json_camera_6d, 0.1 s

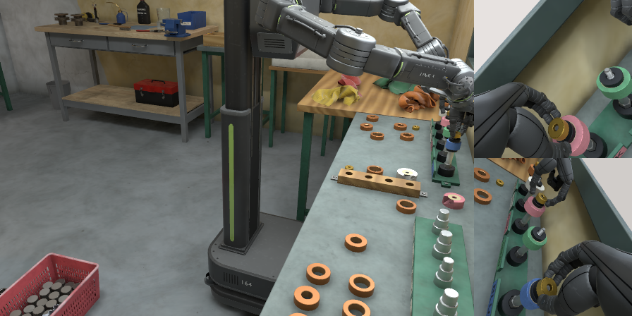R 623 -73 1113, 0 91 42, 82 -24 52, 18, tips 13 24 104, 20 55 105, 5 55 105, -9 36 47, -18 35 43. L 701 -152 1282, 1 90 43, -82 -24 51, 31, tips 13 -17 104, 20 -61 105, 6 -61 105, -8 -34 55, -18 -33 50. Base. Camera 563, 0 -90 -43
{"right": {"position": [0.623, -0.073, 1.113], "rotation": [-0.574, -0.341, 0.744, 0.819, -0.240, 0.522], "gripper": 0.018, "thumb": [0.013, 0.024, 0.104], "index": [0.020, 0.055, 0.105], "middle": [0.005, 0.055, 0.105], "ring": [-0.009, 0.036, 0.047], "little": [-0.018, 0.035, 0.043]}, "left": {"position": [0.701, -0.152, 1.282], "rotation": [-0.566, 0.356, -0.744, -0.825, -0.236, 0.514], "gripper": 0.031, "thumb": [0.013, -0.017, 0.104], "index": [0.020, -0.061, 0.105], "middle": [0.006, -0.061, 0.105], "ring": [-0.008, -0.034, 0.055], "little": [-0.018, -0.033, 0.050]}, "base": [0.000, 0.000, 0.000]}

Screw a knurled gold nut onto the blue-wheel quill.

{"right": {"position": [0.622, -0.073, 1.116], "rotation": [-0.097, -0.425, 0.900, 0.995, -0.044, 0.087], "gripper": 0.004, "thumb": [0.015, 0.040, 0.099], "index": [0.019, 0.047, 0.102], "middle": [0.005, 0.048, 0.102], "ring": [-0.009, 0.036, 0.047], "little": [-0.018, 0.034, 0.043]}, "left": {"position": [0.701, -0.152, 1.282], "rotation": [-0.566, 0.356, -0.744, -0.825, -0.237, 0.514], "gripper": 0.031, "thumb": [0.013, -0.017, 0.104], "index": [0.020, -0.061, 0.105], "middle": [0.006, -0.061, 0.105], "ring": [-0.008, -0.034, 0.055], "little": [-0.018, -0.033, 0.050]}, "base": [0.000, 0.000, 0.000]}
